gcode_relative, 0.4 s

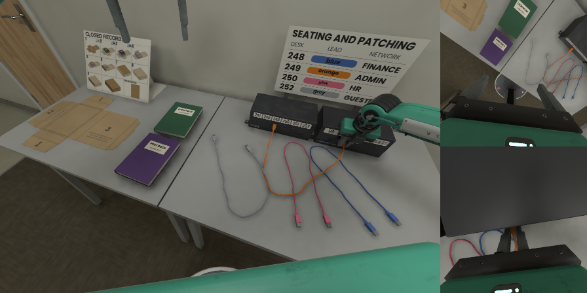R 556 -554 53, 23 -12 -97, -46 -89 0, 13. L 574 69 453, 0 0 -100, 0 -100 0, 110. Base. Camera 133 -12 583, 66 -8 -75, -12 -99 0

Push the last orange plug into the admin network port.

T1 G91 G1 X-0.5 Y1.1 Z1.1 A-0.1 B-0.1 C0.4 S26.8
T2 G91 G1 X-0.4 Y0.1 Z0.2
